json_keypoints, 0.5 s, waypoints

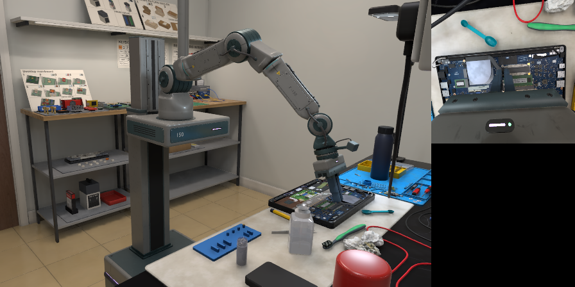R 754 68 37, 35 1 -94, 1 -100 -1, 5. Base. Camera 1150 -848 409, -69 69 -23, 70 71 2
{"arm": {"points": [712.1, 66.2, 149.5, 754.2, 80.1, 37.2, 754.4, 55.2, 37.0]}, "base": [0.0, 0.0, 0.000]}

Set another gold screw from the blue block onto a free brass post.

{"arm": {"points": [712.4, 65.7, 145.9, 754.4, 80.7, 33.7, 754.7, 53.8, 33.5]}}
